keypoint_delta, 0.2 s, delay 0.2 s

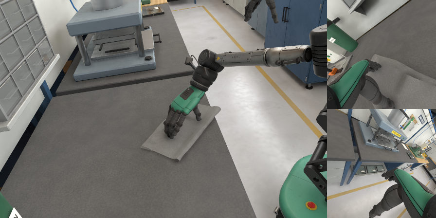R 344 326 1031, 0 100 0, -76 0 65, 96, tips 15 -12 123, 21 106 124, 4 106 125, -13 107 122, -28 104 102. L -5 513 653, -2 100 -2, 89 2 46, 96, tips 17 12 122, 21 -106 124, 4 -107 125, -13 -107 122, -28 -104 102. Camera 706, -8 56 82, 99 14 0

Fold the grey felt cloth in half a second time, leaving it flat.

R499500500500501500500501500 L498506496512499466489501537t499497501i500500500m501502500r500500500l500500500
